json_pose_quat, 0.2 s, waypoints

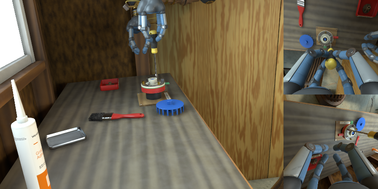R 632 -531 1144, 5 42 -90, 77 57 31, 30, tips 0 -25 179, 24 0 179, 0 25 179, -25 0 179. L 600 -352 1223, 0 0 -100, 69 -73 0, 27, tips 0 23 178, 22 0 177, 0 -23 178, -23 0 177. Base. Camera 863 868 1383, -14 -94 -32, -98 18 -9
{"right": {"position": [0.632, -0.531, 1.144], "rotation": [0.070, -0.417, -0.882, -0.207], "gripper": 0.030, "thumb": [0.000, -0.025, 0.179], "index": [0.024, 0.000, 0.179], "middle": [0.000, 0.025, 0.179], "ring": [-0.025, 0.000, 0.179]}, "left": {"position": [0.600, -0.352, 1.223], "rotation": [0.002, -0.929, -0.370, 0.000], "gripper": 0.027, "thumb": [0.000, 0.023, 0.178], "index": [0.022, 0.000, 0.177], "middle": [0.000, -0.023, 0.178], "ring": [-0.023, 0.000, 0.177]}, "base": [0.000, 0.000, 0.000]}

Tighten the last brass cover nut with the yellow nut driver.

{"right": {"position": [0.632, -0.531, 1.145], "thumb": [0.000, -0.024, 0.179], "middle": [0.000, 0.024, 0.179], "ring": [-0.024, 0.000, 0.179]}, "left": {"position": [0.600, -0.352, 1.224], "rotation": [0.001, -0.976, -0.216, 0.000], "gripper": 0.028, "thumb": [0.000, 0.024, 0.178], "middle": [0.000, -0.024, 0.178], "ring": [-0.024, 0.000, 0.177]}}
